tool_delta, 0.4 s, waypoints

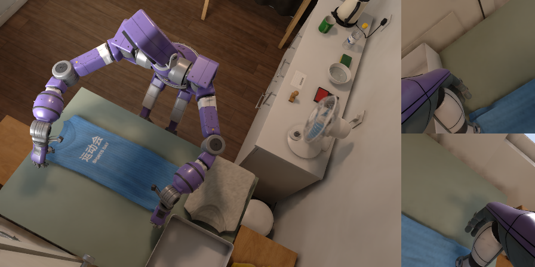R -469 1565 506, 10 97 22, -41 25 -88, 49, tips 15 15 125, 21 79 125, 4 79 125, -13 79 122. L 62 1567 257, 10 97 23, 41 -25 88, 49, tips 15 -15 124, 21 -79 126, 4 -79 125, -13 -79 122. Base. Camera 2426, 15 91 40, 99 -16 0

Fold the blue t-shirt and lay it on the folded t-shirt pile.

R500478469490500500510t500493500i500506500m500506500r500506500 L505522470511501500511t500507500i499494500m501494500r500494500 B500500500
